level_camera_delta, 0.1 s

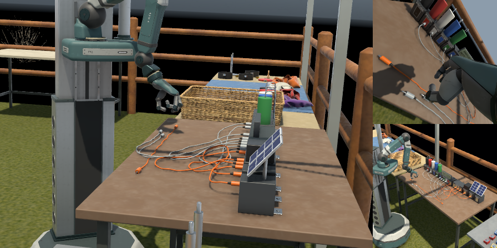R -55 409 2128, -4 99 -11, 97 1 -25, 10, tips 18 29 107, 17 65 108, 7 43 74. Base. Camera 498, 1 21 98, 100 -4 0

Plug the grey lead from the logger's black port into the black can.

R492516498500501500501t500500500i500501500m500500500 B500500500
